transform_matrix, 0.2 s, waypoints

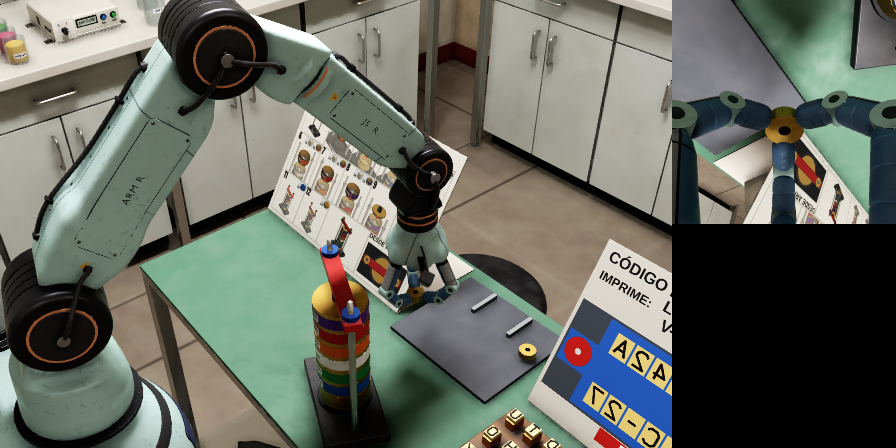R 486 -118 120, 1 -1 -100, -44 90 -1, 21, tips 0 -18 131, 16 9 132, -16 9 132. Base. Camera -131 -763 922, 47 65 -59, 79 -61 -4
matrix: -0.899 -0.437 0.008 0.486 -0.437 0.899 -0.007 -0.118 -0.004 -0.010 -1.000 0.120; gripper: 0.021; thumb: 0.000 -0.018 0.131; index: 0.016 0.009 0.132; middle: -0.016 0.009 0.132
base: 0.000 0.000 0.000

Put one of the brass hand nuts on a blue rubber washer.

matrix: -0.815 -0.579 0.001 0.465 -0.579 0.815 -0.008 -0.108 0.004 -0.007 -1.000 0.170; gripper: 0.006; thumb: 0.000 -0.014 0.128; index: 0.007 0.004 0.126; middle: -0.008 0.005 0.126
